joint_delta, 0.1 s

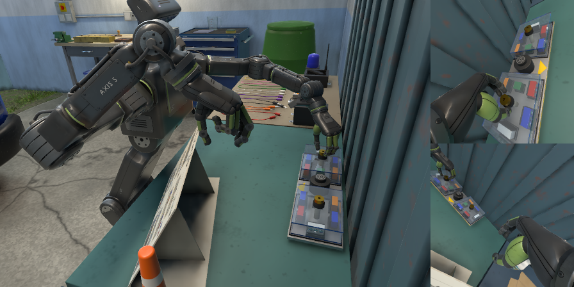R joints 131 83 -91 101 100 -90 6, 403 -419 383, 0 0 -100, 97 26 0, 46, tips 15 16 124, 24 77 126, 6 77 125, -10 40 66, -21 39 59. L joints 82 30 -89 71 89 -48 -7, 619 93 99, 0 0 -100, -69 73 0, 33, tips 15 -23 125, 24 -71 125, 6 -70 125, -10 -41 62, -21 -39 56. Torso joints 467. Base. Camera 569 -921 660, -30 83 -48, 95 31 -5

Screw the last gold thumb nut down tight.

R501498501498500498500500t500499500i500500500r500500500l500500500 L522506461571325497827501t500500500i500500500m500500500r500500502l500500501 T498 B500500500
